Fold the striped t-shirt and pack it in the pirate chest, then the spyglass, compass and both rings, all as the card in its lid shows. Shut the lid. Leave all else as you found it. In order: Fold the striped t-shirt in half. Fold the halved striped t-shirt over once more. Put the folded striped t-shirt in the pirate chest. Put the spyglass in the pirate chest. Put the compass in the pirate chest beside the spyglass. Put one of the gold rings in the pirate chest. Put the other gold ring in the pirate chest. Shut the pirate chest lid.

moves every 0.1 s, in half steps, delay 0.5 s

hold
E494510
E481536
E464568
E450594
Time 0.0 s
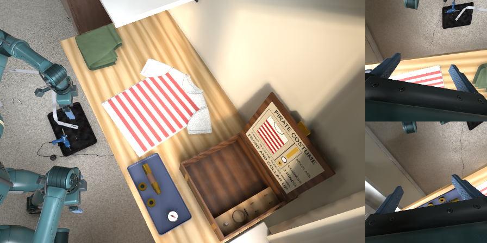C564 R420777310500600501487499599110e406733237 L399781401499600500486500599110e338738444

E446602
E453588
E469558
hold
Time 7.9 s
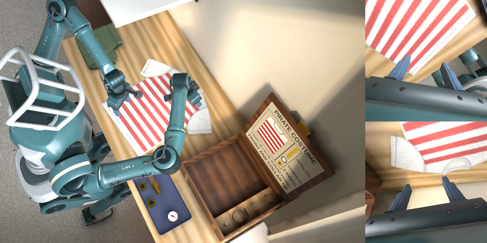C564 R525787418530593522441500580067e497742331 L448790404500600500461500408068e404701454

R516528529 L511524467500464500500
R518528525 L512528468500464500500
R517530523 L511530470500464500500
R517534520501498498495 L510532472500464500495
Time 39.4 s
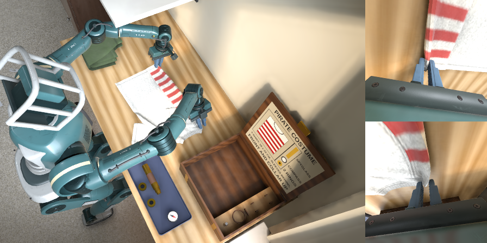C564 R536819400525593471583495555016e493746349 L482819482483598489417479447015e418755478

R507500504 L506500506
R504500505 L506500506
R503500504
R502500501
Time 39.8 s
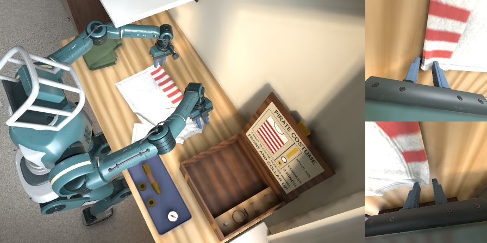C564 R538819401524593471583495555032e492747351 L484819483482598489417479447032e420756477

L500500500
hold
R500498500 L500498500500500500503
R502488501 L502488501
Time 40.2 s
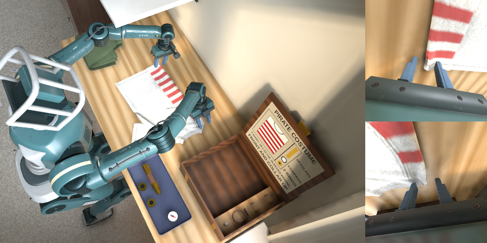C564 R539819401524593471583495555041e492748353 L485819484482598489417479447040e422757475

R504474502500500500504 L504474502
R504460502 L504460502
R500450500 L502452501501500498500
R496448498501500503500 L498450499504500493500
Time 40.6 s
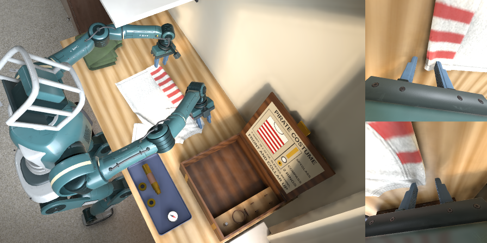C564 R539819402524593471583495555041e492748353 L485819484482598489417479447041e422757475

R489450494503502506500 L496450498509500487503
R480454491504502509500 L488452493511500483500
R472458485504502509500 L480456487512500481500
R472466485503502508500 L478466486509500482500
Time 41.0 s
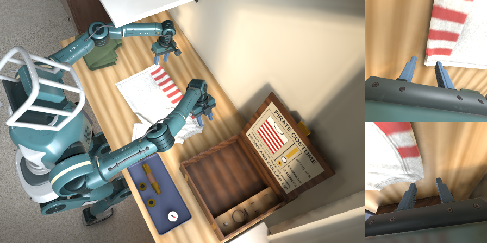C564 R540813402525593471583495556045e491746353 L486813484483598489417479448043e423754474

R478476486502502505500 L481476488507500488500
R488490493 L490488493
R495498497 L497496496
hold
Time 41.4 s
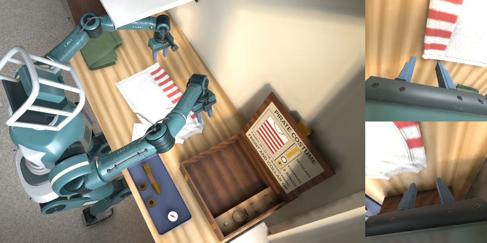C564 R537803400520594473584498555045e491740350 L484803483492600496416491447046e415747479

hold
R480500499501500503500 L489500494e489492503
R459502496503500504500 L479500489500500500497
R436502493505500503500 L466500482
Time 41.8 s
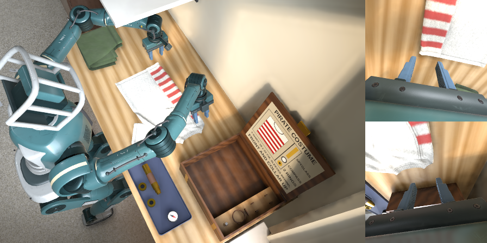C564 R533798398517595474584500554045e492736344 L481798481500600500416500446046e406743484

R419504491507500504497e500470457 L457504475500500500497
R412506492509500505500e499472459 L454506471
R413508493508500506500e499480463 L453508473
R416510492508500506500e499486468 L453510473
R419512491508500506500e500490470 L453512473500498500497
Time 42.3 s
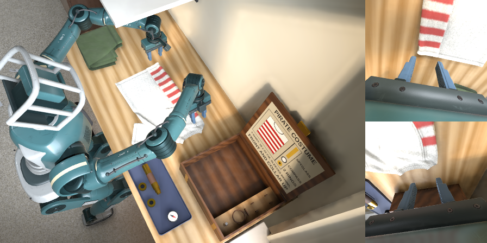C564 R529798398516596475584500554045e492734342 L479798480500600500416500446045e404742485

R421512492508500506500e500492475 L454514471
R423514491508500506496e500492479 L454514471
R425516492508500506500 L453516473
R427516493508500506495 L454518471497500501497
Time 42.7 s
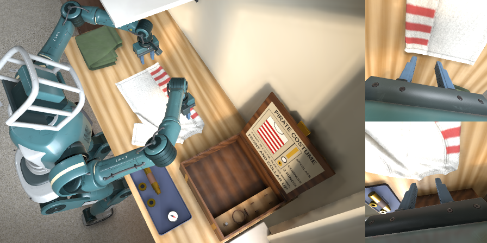C564 R511799396513597481584499554042e492729333 L470800474500600500416500446042e396741489

R429518492508500506500 L456520472
R433520490508500506500 L456520472
R435524486508500506500 L456522472
R436528484508500506500 L454528471e478502504
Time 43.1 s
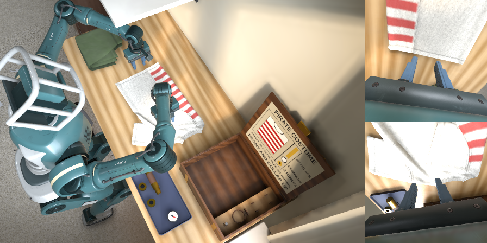C564 R494802393509599486584499554041e492727328 L460802468500600501416501446039e389742491

R440540477509500505500 L454536471e479510505
R448548470507500504500 L456540472500500500497e481516506
R460544470504500505500 L464538479e486516504
R471532478503500504500 L476528485
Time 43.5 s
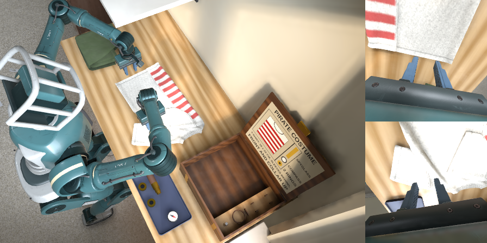C564 R479806391505600492584500554036e492726325 L450806462500600500416500446036e382744493

R486518488 L487516491
R496506495502500501500
R500500500
hold
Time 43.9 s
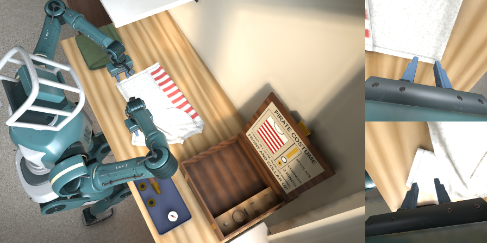C564 R466814386502600498584500554036e494728323 L440814456500600500416500446035e378746495

hold
hold
R500502500 L500502500
R500506500 L502506501
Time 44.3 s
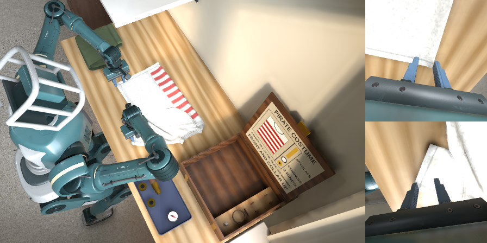C564 R462818383500600500584500554036e494730323 L437817453500600500416500446033e376748495

R500512500e499498506 L502512501
R500516500 L502516501
R500516500 L500516500
R501514498 L500516500
R500512500 L500512500
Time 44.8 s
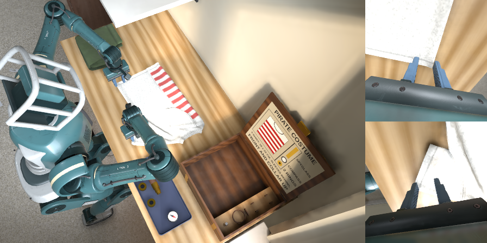C564 R462818383500600500584500554036e494730322 L437818453500600500416500446033e376748495

R500508500500500500497 L502508501
R500506500
hold
hold
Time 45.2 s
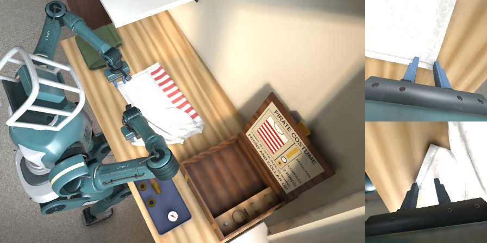C564 R462821383500600500584500554036e495731324 L437820454500600500416500446033e377749495

hold
hold
R502506501500500500496 L502504501500500500494
R502504501500500500490 L502504501500500500490
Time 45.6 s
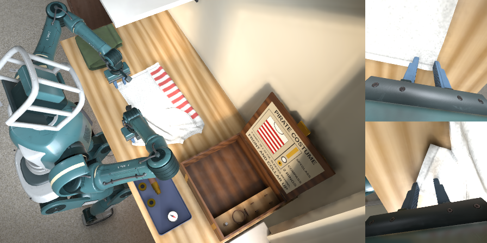C564 R462822383500600500584500554033e495732324 L437822454500600500416500446033e378750495

L500504500500500500490
R500504500500500500503
L497504501500500500504
R501504498500500500494 L499504502499500502490
L499504502499500502497
L500504500
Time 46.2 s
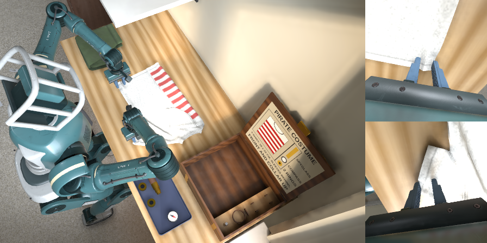C564 R462822383500600500584500554024e495732324 L438822454500600500416500446024e378750495

hold
R500504500498500499496 L498504499500500500497
hold
hold
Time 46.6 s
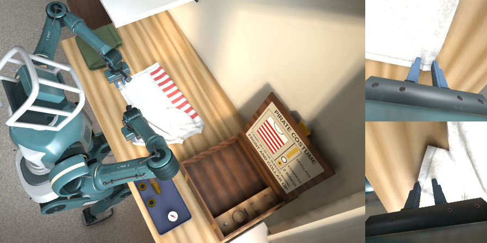C564 R462822383499600500584500554022e495732324 L438822454500600500416500446024e378750495

hold
R500504500500500500495 L500504500499500502495
hold
hold
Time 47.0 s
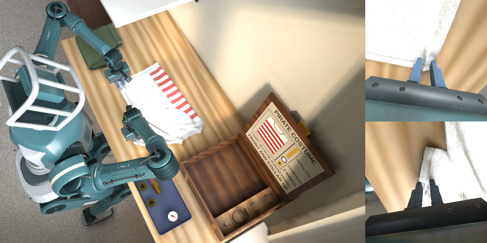C564 R462822383500600500584500554017e495732324 L438822454500600500416500446017e378750495

hold
R502504501500500500497 L500504500500500500497
R502504501500500500505
hold
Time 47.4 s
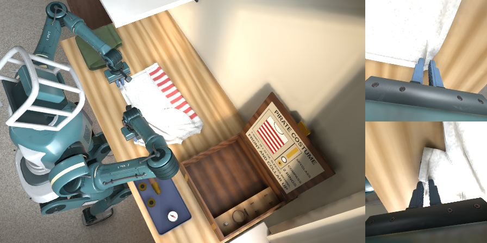C564 R462822383500600500584500554012e495732325 L438822454500600500416500446012e378750495

R501504498500500500505 L498504499500500500497
hold
hold
R500504500500500500490
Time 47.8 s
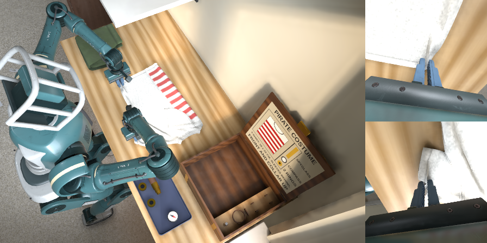C564 R462822383500600500584500554008e495732325 L438822454500600500416500446008e378750495

hold
L497504501499500502490
hold
hold
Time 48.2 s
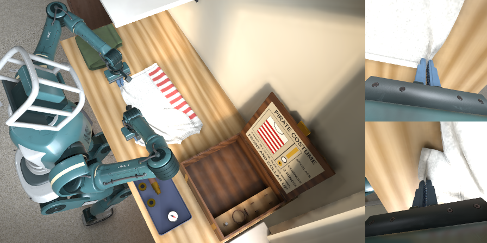C564 R462822383500600500584500554004e495732324 L438822454501600500416501446005e378750495

hold
hold
hold
R496500498 L498500499
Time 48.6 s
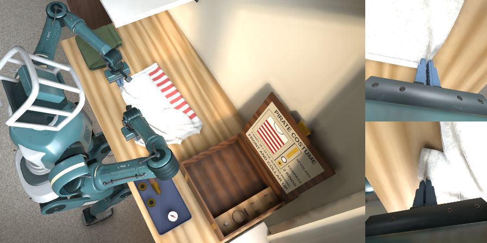C564 R462822383500600500584500554002e495732324 L438822454500600500416500446004e378750495

R494494494 L496496498
R490488493 L493492496
R486484493 L489488494
R484482492 L489488494
R483484489 L489488494
R483486489 L489490492
R481486488 L489494492
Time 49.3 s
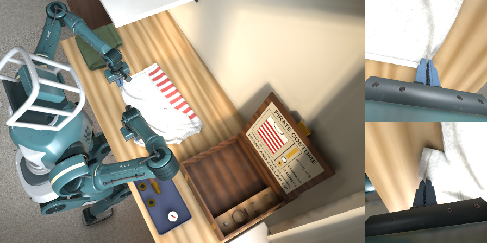C564 R461821382500600500584500554002e495731324 L437821453500600500416500446004e377750495

R484488492 L490496493
R488494493 L493496496
R495498497 L496498498
hold
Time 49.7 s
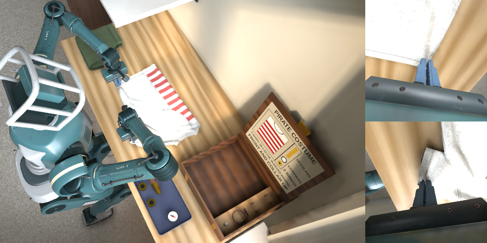C564 R458818380500600500584500554002e494729323 L435819452500600500416500446004e376749495

R500500500
hold
R500498500
R505494503 L502498501
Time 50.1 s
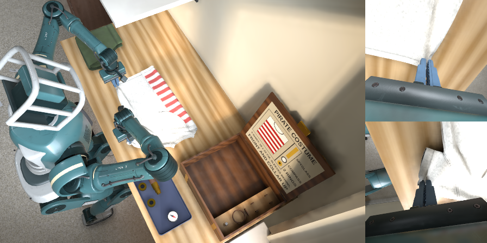C564 R455816378500600500584500554002e493727322 L433818451500600500416500446004e375749495

R512488507499500502500 L505494503
R517480511 L509488505499500502500
R522476514498500504500 L510486507498500504500
R526474516498500504500 L510486507498500504500
R526474516498500504500 L512486507498500504500
R526474516498500504500e496492498 L511488506498500504500
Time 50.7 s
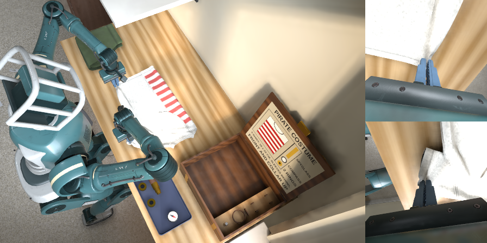C564 R455815378500600500584500554002e493727321 L433818451500600500416500446004e375749495

R526476516 L510488507496500503500
R527478517498498504500 L510488507496500503500
R527476517495498504500 L511490506497500505500
R526474516496500507500 L511490506496500507500
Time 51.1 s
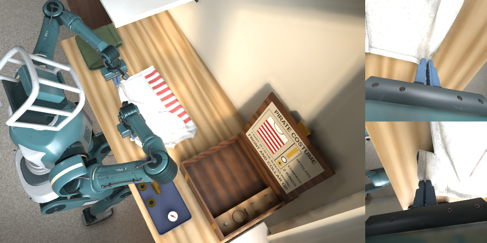C564 R460810381498600499584503554002e493727319 L435815452498600499416498446004e376748495

R526474516496500507500 L510490507496500507500
R527474517496500507500 L510490507496500507500
R527474517494500506500 L509490505496500507500
R527474517494500506500 L509490505496500507500
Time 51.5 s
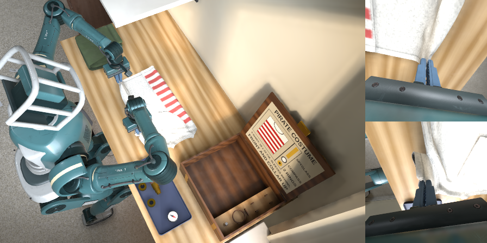C564 R465805385495600497584505554002e493726319 L437812454496600497416494446004e377747495

R527478517496500507500 L511492506496500507500e514490496
R529484518496500507500 L511494506496500507500
R529488518495500509500 L510494507494500506500
R529492518495500509500 L508498506493500510500
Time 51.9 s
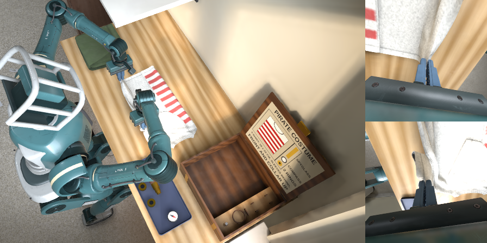C564 R471799388490599494583511554002e493727320 L439810455490599494416489446004e380746494

R528496519495500509500 L509500505493500512500
R531502519493500510500 L507502504493500512500
R533506520492500511500 L507504504492500511500
R533508520493500512500e500516538 L508508506491500513500
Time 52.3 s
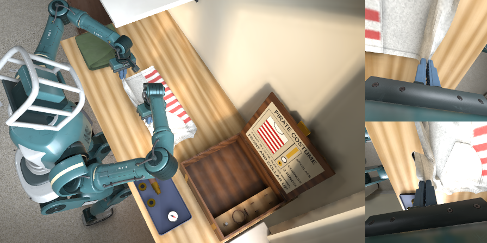C564 R477795392485598491583517554002e493728323 L442808456485599491417483447004e383744493

R533508520493500512500 L509508505493500514500
R531510519492500511500 L504508505493500514500
R529512518492500511500 L504508505493500512500
R527514517494500511500 L504510502493500512500
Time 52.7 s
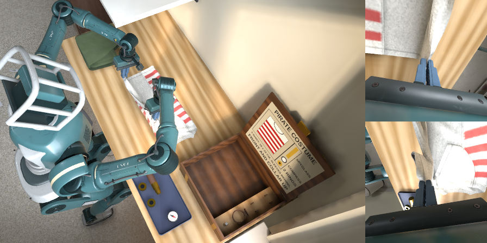C564 R483794396478597486581526553002e494731329 L443808457478596486419474448004e387745493

R526514516496500507500 L504508502494500511500
R524518515495500504500 L502508501494500508500
R522522514495500504500 L501508503494500506500
R522526514496500507500 L502510501496500507500
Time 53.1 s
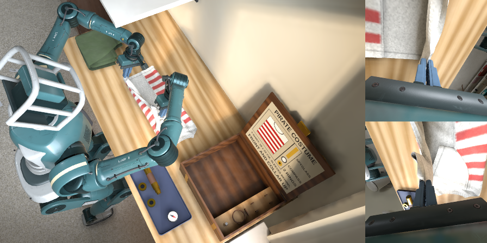C564 R490795401470593481578536551002e494735337 L445809458469593480422463450004e392747492

R523528512496500507500 L502510501495500509500
R520532513497500505500 L502510501495500509500
R519534512495500504500 L502510501496500507500
R519538512495498504500 L500510500496500507500
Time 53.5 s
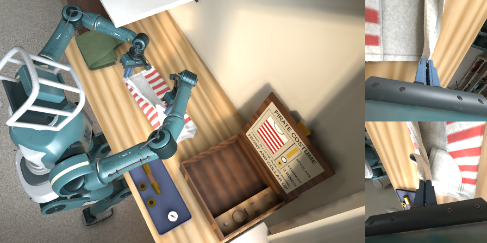C564 R496799404464590477576543549002e493741345 L446811459462589475425454452004e395748491

R518540509497498505500 L498510499495500509500
R512532507497500505500 L500510500496500507500
R509524505 L500506500496500503500
hold
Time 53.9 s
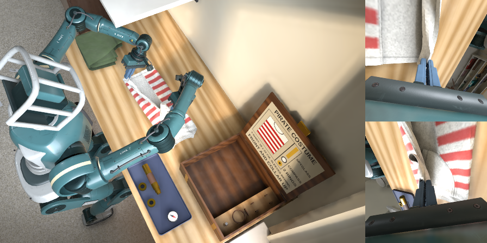C564 R500805407459588475574548548002e491748353 L446813459457586472428449454004e398750490

R502504501 L500502500499500502500
hold
hold
hold
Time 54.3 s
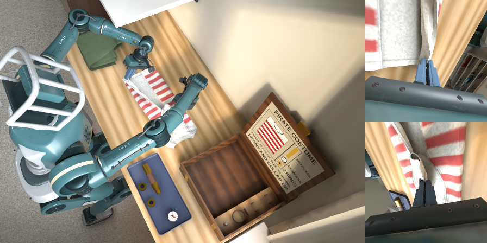C564 R504813409456585472571552547002e487756362 L446815459452582470431443455004e401752489

hold
hold
hold
hold
